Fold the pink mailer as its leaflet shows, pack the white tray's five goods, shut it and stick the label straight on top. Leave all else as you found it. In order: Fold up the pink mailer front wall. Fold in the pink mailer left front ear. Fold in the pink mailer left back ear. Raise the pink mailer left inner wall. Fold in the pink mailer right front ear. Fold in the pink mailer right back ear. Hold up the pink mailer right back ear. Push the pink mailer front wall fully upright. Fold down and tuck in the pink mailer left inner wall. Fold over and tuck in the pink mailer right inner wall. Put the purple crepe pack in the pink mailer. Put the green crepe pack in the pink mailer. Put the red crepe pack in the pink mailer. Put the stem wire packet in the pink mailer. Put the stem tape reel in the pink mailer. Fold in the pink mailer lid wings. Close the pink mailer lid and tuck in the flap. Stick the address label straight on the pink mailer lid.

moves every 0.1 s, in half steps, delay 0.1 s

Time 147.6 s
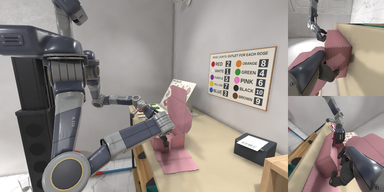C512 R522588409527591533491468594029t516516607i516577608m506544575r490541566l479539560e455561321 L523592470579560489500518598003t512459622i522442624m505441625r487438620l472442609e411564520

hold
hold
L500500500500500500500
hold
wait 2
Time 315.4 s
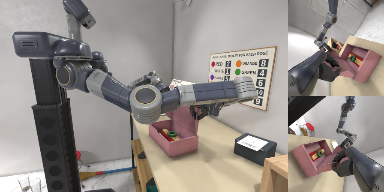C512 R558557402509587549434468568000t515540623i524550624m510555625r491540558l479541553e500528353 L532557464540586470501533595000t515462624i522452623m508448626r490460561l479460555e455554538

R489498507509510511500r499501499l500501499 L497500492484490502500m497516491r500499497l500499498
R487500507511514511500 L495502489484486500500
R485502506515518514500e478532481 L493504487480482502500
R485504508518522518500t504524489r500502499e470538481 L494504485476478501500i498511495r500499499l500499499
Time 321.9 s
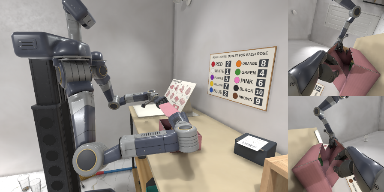C512 R540572407543560568464443573000t508539623i521554624m504554626r490543556l478542551e458570350 L533572463556560443519557580000t510463623i522448624m505449626r490457556l478458551e440570526

Rt502497500i501502499m500503499 L498504496496504502500t501503500i500498499m499497499
R498500502t502496500i500502499m500503499 Lt502504500i500497499m500496499
Rt504492501i501507500m500509500r500499502l500499501 Lt504509501i501491500m500488500r500502502l500501501
Rt506490502i500508501m501507500r500498506l501498505 Lt505509502i500491501m501488500r500502506l500500503
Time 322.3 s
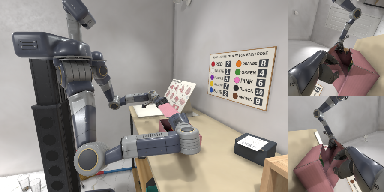C512 R540573407540560570463441572006t508536622i524557624m504558625r490543556l478542551e458569350 L533573463554560441520559578006t510467622i524445624m505446625r490457556l478458551e440570525

Rt507491502i500505501r500499504l500498504 Lt506508502m501490500r500500505l500501504
Rt504497501m502501500r500497504l500498506 Lt504503501m501498500r500500504
Rt501501500r500498504l500499504 Lt501497500r500500503l501502504
Rt499503500r500498505l501499504 Lt499495500i500499501r499500504
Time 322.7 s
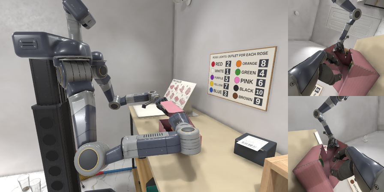C512 R540573407540560570463441571023t516526625i524564625m506564625r490541561l478540556e458569350 L533573462554559440520560578026t516476625i524436625m506433625r490459561l478459555e440570525

R494500499r500500504 L494500499m500501500r499500505l501501503
R484500496t500501500r500501504 L484498502r499500505
R475498489i500501500r499502504 L471496507r500500506l500500501
R464492478r499502503 L458490515r500499504
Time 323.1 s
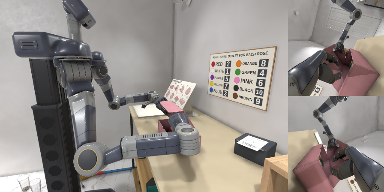C512 R539573407539559570463441571020t515529625i524564625m506565626r491539565l479539560e457570351 L533573463554559440520560577021t515472625i524435626m506435626r490460565l479461559e439570525

R457486467 L449486526r500499501
R461472451r500500499 L451470545r500500499e461502506
R469456436r500500498 L459452562r500500498e473490523
R482438428501510506500m499487495 L489440575509496509500m500513496r500500498
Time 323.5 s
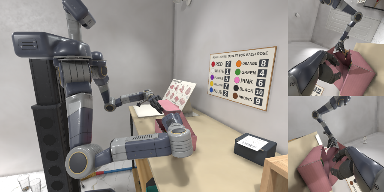C512 R531570401539560570462441571026t515529624i524565625m507576629r490540568l479539560e451572351 L522569468554559440521560577026t515471625i524435626m507424629r490460569l478461559e430573523

R494424427502524514500m498473493e485486468 L529430582520492520500m499528493r500500498
R505420436506538521500m497458491 L565430580529488527500m497543493
R503428476507540525500m499485494 L584442540532490536500m499511496
R504436496507544529500m500500501 L596450523536488536500m500498501e625368554
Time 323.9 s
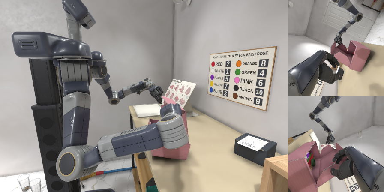C512 R529556388544563564479438576019t515529624i524565625m506561623r490540567l479539560e448570346 L526557482547574452510550586019t515471625i524435626m506438624r490460567l478461559e439560539

R506438501505546529500m500506503 L593452519536488534500m500495502e620364528
R504440500505546529500m500506503 L575458517529490527500
R502442500505544527500m500504501 L553470510520492518500
R502452502504536521500m500502501 L528482505513496510500m500499500
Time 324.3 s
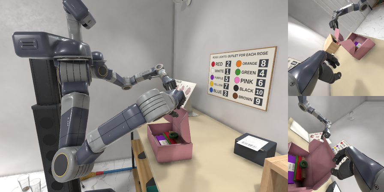C512 R531543387548572550519436574019t515529624i524564625m506562624r490540567l479539560e444570345 L545548488527593476493527596020t515471625i524435626m506436625r490460567l478461559e464533546

R502464502502526514500 L508492503506498503500
R500480502503514508500 L500498502
R498492502502506504500
L498498500500500500500
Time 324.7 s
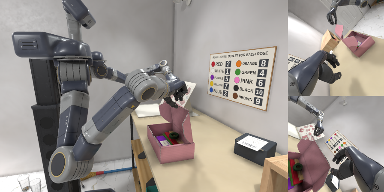C512 R531535387549577541541438567021t515529624i524565625m506565625r490540567l479539560e446567341 L548546489523595482490521597020t515471625i524435626m506435625r490460567l478461559e468528545

hold
hold
hold
R500502496496486498500t500494500i500506500m500506500e508486485 L485498488496502498500t500505500i500495500m500495500
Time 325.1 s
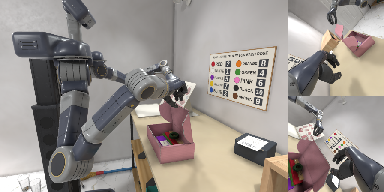C512 R531535387548577541542438566021t515529624i524565625m506564625r490540567l479539560e446567341 L548546489523596482490521597020t515471625i524435626m506435625r490460567l478461559e468528545

R503504490493472493500 L472496477493504495500t500506500i500494500m500494500
R504506484489460491500t500495500m500505500 L459494467491504493500m500495500
R504506482485452488500 L448494458489506491500e469534509
R506506481483448488500 L441492451485508488500e465540506
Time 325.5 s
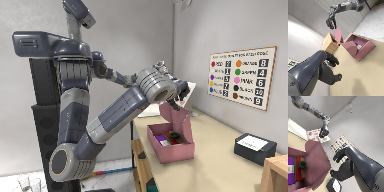C512 R532536385543578546527441576032t515524624i524571625m506570625r490540567l479539560e449563337 L544545484526594477493526596031t515476625i524430626m506430625r490460567l478461559e465532545

R508506481483446488500 L437492449483510488500e464546500
R508508483483444488500 L436492446483510488500e464548496
R508508483483444488500 L434494444483508490500e465548492
R508508483483446488500 L438496445483508490500e467548486
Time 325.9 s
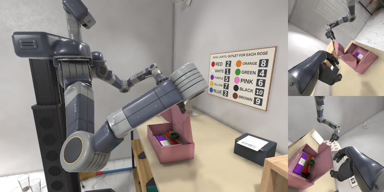C512 R533538381531580551488450586033t515523624i524571625m506571625r490540567l479539560e462552331 L531544472532588465502537593032t515477625i524429626m506429625r490460567l478461559e457541546

R508508485483446488500e558424484 L444500447485508490500e472546483
R509516489483446488500e551412480 L455508453487508490500e476540481
R511524493485452488500e546414487 L469516458491506493500
R509530505491470493500e528448497 L489522471494504497500
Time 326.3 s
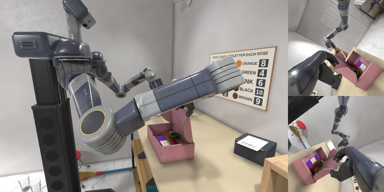C512 R535541378515585551445464576033t515523624i524571625m506571625r490540567l479539560e474536328 L519544459537580453511547588032t515477625i524429626m506429625r490460567l478461559e450551543

R507534513496488498500e512478499 L502524482
R501522510e506494501 L505514493
R498506504e502498500
hold
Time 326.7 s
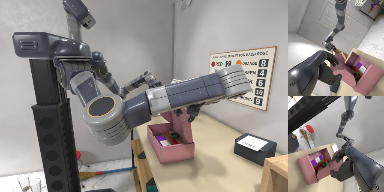C512 R537547379512586550438467571033t515523624i524571625m506571625r490540567l479539560e478529327 L519548456536579451512548587032t515477625i524429626m506429625r490460567l478461559e450554540

R498498502 L496500502
hold
hold
L500500502
R500498502 L500500504
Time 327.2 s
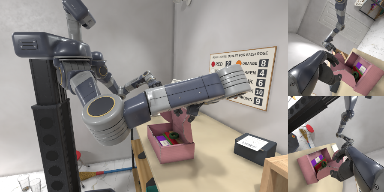C512 R537547379512586550438467571033t515523624i524571625m506571625r490540567l479539560e478529327 L519548456536579451512548587032t515477625i524429626m506429625r490460567l478461559e449555540

hold
L498498502
hold
hold
R499514508498500498500 L503514492
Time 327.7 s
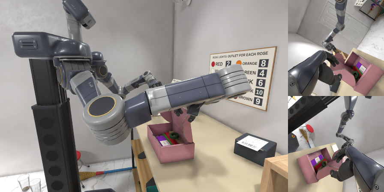C512 R537547379512586550438467571033t515523624i524571625m506571625r490540567l479539560e478529327 L519548456536579451512548587032t515477625i524429626m506429625r490460567l478461559e449554540

R502532516498498498500 L510530485500500498500
R505542523 L512540481
R507544523498498498500 L514540479
R504540519 L512536481
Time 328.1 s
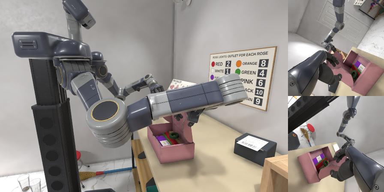C512 R539554383513586550437469571033t515523624i524571625m506571625r490540567l479539560e479532329 L522555453537579451512548587032t515477625i524429626m506429625r490460567l478461559e450557538

R502530514498498498500 L508530485500498498500
R501516508e506500505 L503516492
Re504494500 L500504498
hold
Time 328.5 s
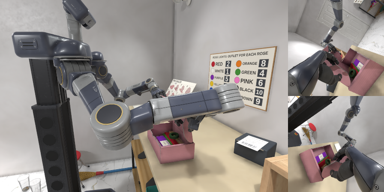C512 R540560385513586549436470570033t515523624i524571625m506571625r490540567l479539560e480534331 L524560450538579452512548587032t515477625i524429626m506429625r490460567l478461559e450560534

hold
Rt500505500i500497500m500496500 Lt500495500i500506500m500504500
Ri500496500m500495500 Lt500494500i500507500m500505500
Rt500505500i500496500m500495500 Lt500494500i500507500m500505500
Rt500505500i500496500m500495500 Lt500495500i500507500m500505500
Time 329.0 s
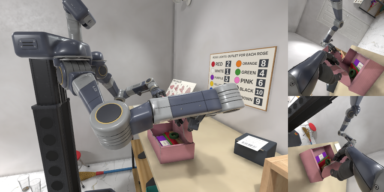C512 R540560385513586549436470570029t515525624i524569625m506569625r490540567l479539560e480534330 L524560450538579452512548587027t515474625i524433626m506431625r490460567l478461559e450560534

Rt500504500i500496500m500495500 Lt500496500i500507500m500505500
Rt500504500i500496500m500495500 Lt500495500i500507499m500505500
Rt500504500i500496500m500495500 Lt500495500i500507499m500505500
Rt500504500i500496500m500495500 Lt500495500i500506500m500505500
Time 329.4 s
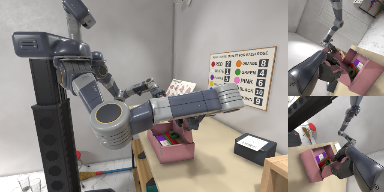C512 R539560385513586549436470570017t515531624i524564625m506562626r490540567l479539560e480534330 L524560450538579452512548587013t515468625i524442626m506438625r490460567l478461559e450560534

Rt500504500i500496500m500494500 Li500505500m500505500
Rt500505500i500495500m500494500 Lt500500499m500505500
Rt500505500i500495500m500494500 Lt500500499i499502499m500506500
Rt500500499i500495500m500499499 Lt501492498i498504499m500502499
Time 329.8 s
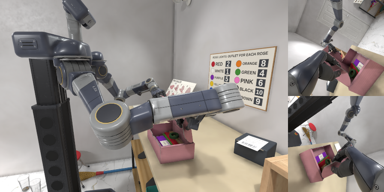C512 R539560385513586549436470570007t515535625i524559625m506556626r490540567l479539560e480534330 L524560450538579452512548587005t515465625i525447626m506444626r490460567l478461559e450560534

Rt500499499i500495500 Lt502480494i497508497m499505496r500500497l501500498
Rt500503499i499498500m500496498 Lt503471489i497513495m499510494
Rt501514496i498497498m499492497r500500498l500501499 Lt504470487i496515493m499512493r500500497l501499497
Rt502524492i498493496m499487495r500500497l500500497 Lr500500497
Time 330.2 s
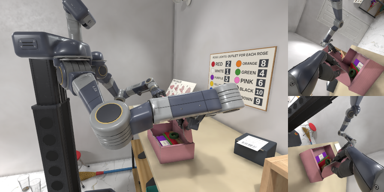C512 R539560385513586549435470570003t515535624i524553625m506555626r490540567l479539560e480534330 L524560450538579452512547587001t514463624i524449626m506446625r490460564l479461558e450560535

Rt503529487i498490494m498484491r500500497l501500497 Lm499512493r500500497l501500498
R498500502502502500500t504527488i498490495m498483491r500500497l501501497 Lr500500497l500500498
R496500504504504502500r500500497 L496500498496500500500
R496500504504506502500r500500497l500500498 L496500496494498499500r500499497l500500498
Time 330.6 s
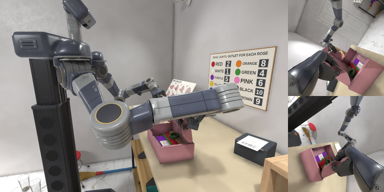C512 R539560385513586549436470570000t515540624i524552624m510554626r490540563l479539556e480534330 L524560450538579452511547588000t513462624i520450625m505446625r490460561l479460555e450559535

R498500504504506502500r500500497l500500498 L498500496
R498500502506504503500 L498500498496498502500r500499497l500499498
R496502504506504503500m495484491r500501497l500501498 L498502498494498501500
R496502504504504502500 L498502496494498499500
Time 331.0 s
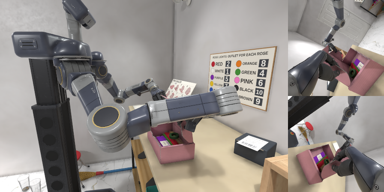C512 R539560386514585551439467572000t516540624i524552624m509554626r490540560l479540554e478536330 L524560449539578452510548587000t513463624i520450625m505446625r490459559l479460553e449560534

R496500504504506504500 L500502496494498499500m500513493r500499499l500499499
R497500506509510507500i497489495r500501498l500501498 L501500494492498501500
R495500509515516510500 L503498494490494503500
R492500515519522512500 L503498488486490502500i500512495m497512493r500499499e487514488
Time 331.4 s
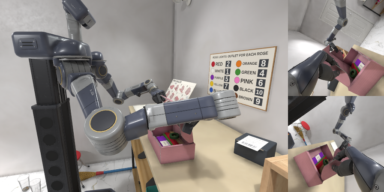C512 R539560386514584553443463573000t516540624i524552624m509553626r490541558l478541552e476538330 L524560449540577451508551586000t513463624i520450625m507446625r490458557l478459551e448562533

R492500519521526514500r500501499 L504498484483488504500
R491500523522526517500 L504498484481486504500
R493500525524524517500e465538508 L504498484483488504500i496511495
R495498526523520515500 L502498486486492502500
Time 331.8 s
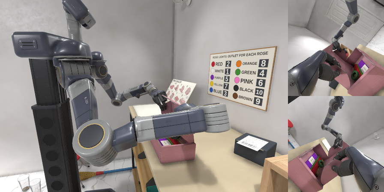C512 R538560389517577561461448576000t516539624i524554625m509553626r490542556l478542551e469547330 L525560447542574448499558582001t513463624i525449625m506447625r490457556l478458551e444565530

R495498526517514512500t504527488i496485494r499501500 L501498488488494503500
R494500519511506507500 L499498490t508471487i496517493m500511493
R495500511
Li497520492
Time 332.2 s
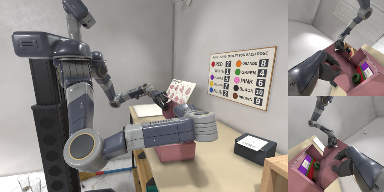C512 R538560393520572567478437574001t515538624i523557625m509552626r490543556l478542551e463552331 L527560445545572447490563577002t512463624i523445626m506447625r490457556l478458551e442568528

L497498494494502499500
Li499519493
L496498496
R493502507 L494500495494504497500
